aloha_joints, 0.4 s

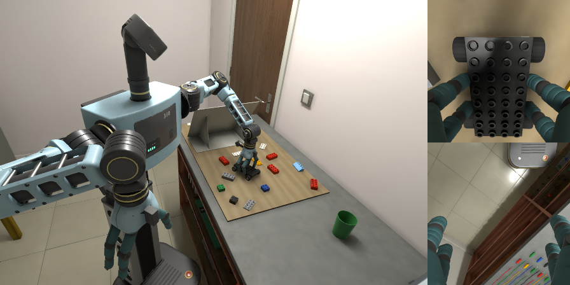R joints 153 79 -127 123 -67 105 133, 350 -320 1253, 0 0 -100, 0 100 0, 112, tips 19 -66 131, 19 66 131, -19 66 131, -19 -66 131. L joints 86 100 -124 113 -106 55 92, 286 460 911, 0 0 -100, 28 96 0, 58, tips 19 37 131, 19 -37 131, -19 -37 131, -19 37 131. Torso joints 838. Base. Camera 624 -522 1702, -41 74 -53, 86 51 4
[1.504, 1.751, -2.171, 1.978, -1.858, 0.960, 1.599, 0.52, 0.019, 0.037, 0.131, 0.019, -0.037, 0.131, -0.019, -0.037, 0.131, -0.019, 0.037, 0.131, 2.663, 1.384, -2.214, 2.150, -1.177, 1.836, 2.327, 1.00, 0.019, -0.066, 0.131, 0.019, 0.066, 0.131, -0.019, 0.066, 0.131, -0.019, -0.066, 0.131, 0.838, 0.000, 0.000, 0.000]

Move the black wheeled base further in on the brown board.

[1.505, 1.749, -2.169, 1.978, -1.859, 0.962, 1.601, 0.61, 0.019, 0.045, 0.131, 0.019, -0.046, 0.131, -0.019, -0.045, 0.131, -0.019, 0.045, 0.131, 2.663, 1.383, -2.214, 2.149, -1.177, 1.836, 2.327, 1.00, 0.019, -0.066, 0.131, 0.019, 0.066, 0.131, -0.019, 0.066, 0.131, -0.019, -0.066, 0.131, 0.838, 0.000, 0.000, 0.000]
